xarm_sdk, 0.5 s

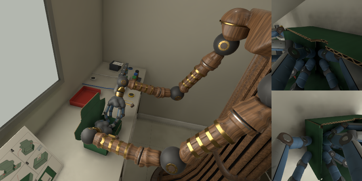R 672 -81 56, 9 49 -87, 81 47 36, 42, tips 0 -30 179, 30 0 179, 0 31 178, -32 -1 179. L 686 -26 32, -14 -77 -62, -62 56 -56, 16, tips 0 18 179, 18 0 179, 0 -18 179, -23 0 181. Base. Camera 501 673 846, 4 -83 -56, -98 -13 12
right.set_servo_cartesian([671.8, -81.1, 56.0, 157.7, -20.8, 128.6])
right.set_gripper_position(181)
right.move_thumb(0.0, -30.5, 178.7)
right.move_index(30.5, -0.3, 178.8)
right.move_middle(-0.2, 30.8, 178.5)
right.move_ring(-31.5, -0.8, 179.1)
left.set_servo_cartesian([686.2, -26.2, 32.1, -138.0, -33.7, -158.7])
left.set_gripper_position(70)
left.move_thumb(0.0, 17.9, 179.0)
left.move_index(17.6, 0.2, 178.6)
left.move_middle(-0.1, -17.8, 178.9)
left.move_ring(-22.8, -0.2, 181.2)
base.move(0.0, 0.0, 0.0)

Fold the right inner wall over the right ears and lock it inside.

right.set_servo_cartesian([671.6, -86.5, 70.6, 141.4, -32.3, 135.9])
right.set_gripper_position(180)
right.move_thumb(0.0, -30.3, 178.9)
right.move_index(29.9, -0.3, 178.7)
right.move_middle(-0.5, 30.7, 178.3)
right.move_ring(-28.8, 1.8, 178.0)
left.set_servo_cartesian([681.7, -49.9, 28.1, -138.7, -33.4, -158.8])
left.set_gripper_position(71)
left.move_thumb(0.0, 18.3, 179.7)
left.move_index(18.2, 0.3, 178.6)
left.move_middle(-0.2, -18.1, 179.0)
left.move_ring(-21.1, 0.2, 180.7)
base.move(0.0, 0.1, 0.0)
